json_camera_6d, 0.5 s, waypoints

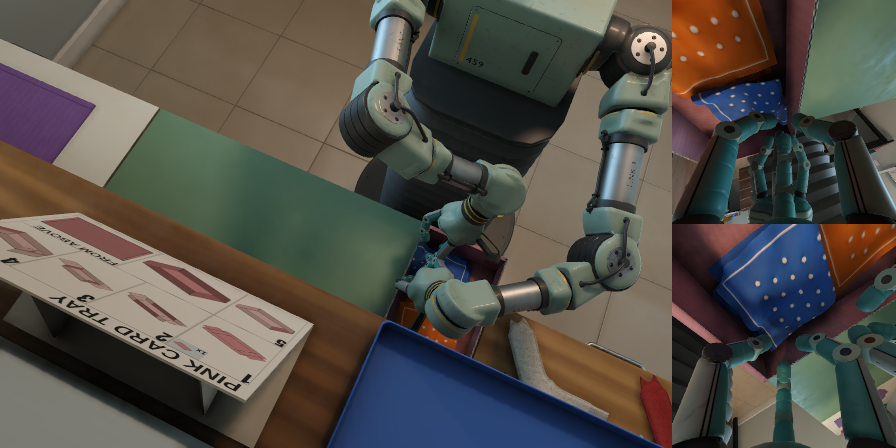R 207 48 1202, -37 46 81, -92 -5 -39, 32, tips 0 -24 147, 21 12 146, -21 12 146. L 170 113 1143, -9 -10 99, -100 0 -9, 20, tips 0 18 147, 16 -9 147, -15 -9 147. Base. Camera 1191, 3 -39 -92
{"right": {"position": [0.207, 0.048, 1.202], "rotation": [0.145, 0.885, -0.442, -0.918, -0.046, -0.393], "gripper": 0.032, "thumb": [0.000, -0.024, 0.147], "index": [0.021, 0.012, 0.146], "middle": [-0.021, 0.012, 0.146]}, "left": {"position": [0.170, 0.113, 1.143], "rotation": [-0.013, 0.995, 0.099, -0.996, -0.005, -0.087], "gripper": 0.020, "thumb": [0.000, 0.018, 0.147], "index": [0.016, -0.009, 0.147], "middle": [-0.015, -0.009, 0.147]}, "base": [0.000, 0.000, 0.000]}

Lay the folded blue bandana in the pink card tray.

{"right": {"position": [0.235, -0.018, 1.115], "rotation": [0.138, 0.837, -0.530, -0.955, -0.030, -0.296], "gripper": 0.032, "thumb": [0.000, -0.024, 0.147], "index": [0.021, 0.012, 0.147], "middle": [-0.021, 0.012, 0.146]}, "left": {"position": [0.216, 0.090, 1.052], "rotation": [0.089, 0.960, -0.266, -0.996, 0.092, -0.002], "gripper": 0.020, "thumb": [0.000, 0.019, 0.146], "index": [0.016, -0.009, 0.147], "middle": [-0.015, -0.009, 0.147]}, "base": [0.000, 0.000, 0.000]}
